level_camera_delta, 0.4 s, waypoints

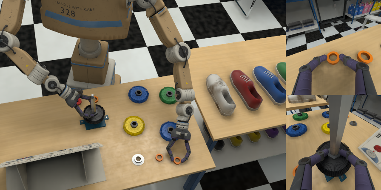R -130 1300 828, 78 59 -21, -26 0 -97, 28, tips 0 -21 146, 0 24 146. L 281 1368 623, -10 57 -82, -99 1 13, 31, tips 0 23 146, 0 -24 146. Base. Camera 1381, 7 81 58, 100 -9 0

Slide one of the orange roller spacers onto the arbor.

R501509501500500500485t500511496i500483495 L500500500500500500485t500495499i500506499 B500500500
